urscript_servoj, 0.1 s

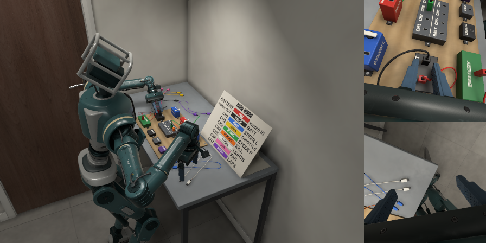R joints 113 102 -90 129 -78 111 -97, 260 -417 205, -1 1 -100, -81 -58 0, 110. L joints 15 63 -17 100 -70 81 -75, 397 281 59, -1 -74 -68, -100 0 1, 25. Torso joints 394. Base. Camera -169 -1259 1109, 35 74 -57, 90 -43 -1
servoj([1.9802, 1.7834, -1.5621, 2.2530, -1.3626, 1.9424, -1.6849]) # right
rq_move(0) # right
servoj([0.2615, 1.1056, -0.2920, 1.7510, -1.2151, 1.4176, -1.3125]) # left
rq_move(198) # left
set_torso([0.394])
set_base([0.000, 0.000, 0.0000])

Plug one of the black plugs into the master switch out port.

servoj([0.2713, 1.1666, -0.2450, 1.7139, -1.1474, 1.4783, -1.3288]) # left
